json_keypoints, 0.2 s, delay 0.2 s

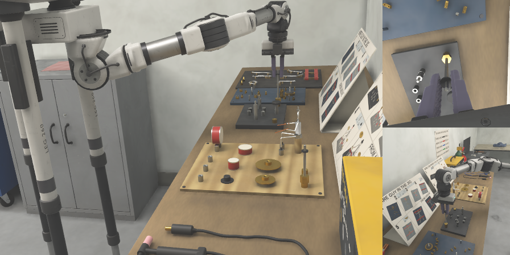R 738 442 132, -1 0 -100, 100 5 -1, 15. Base. Camera 854 -1147 521, -26 90 -34, 97 25 -8
{"arm": {"points": [739.4, 442.1, 252.2, 721.2, 441.3, 132.3, 755.8, 442.9, 132.1]}, "base": [0.0, 0.0, 0.000]}

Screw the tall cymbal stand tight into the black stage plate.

{"arm": {"points": [739.7, 441.0, 252.2, 714.1, 443.1, 132.3, 763.6, 439.3, 132.0]}}
